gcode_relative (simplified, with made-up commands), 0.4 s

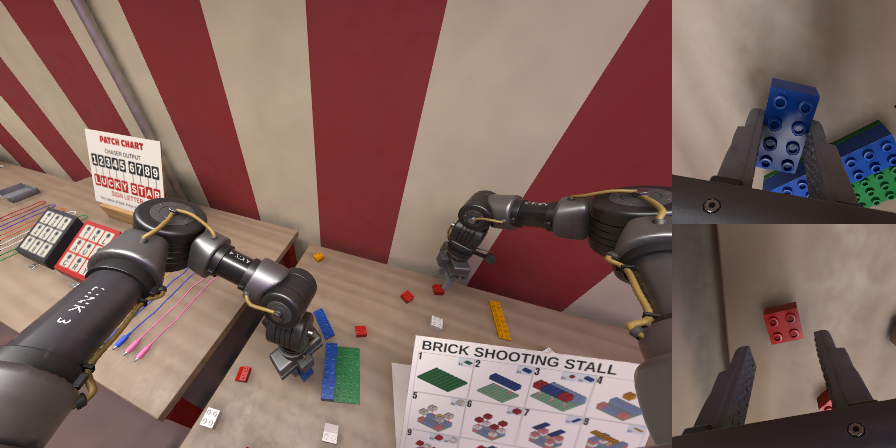R 547 -409 74, 1 1 -100, -98 19 -1, 46. L 348 59 46, 0 0 -100, 57 -82 0, 30. Base. Head -6 40. Camera 135 -8 691, 76 -8 -65, -10 -99 0

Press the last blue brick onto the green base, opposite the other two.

T2 G91 G1 X-9.0 Y-61.9 Z34.1 A0.0 B-0.2 C-22.6 S0.1
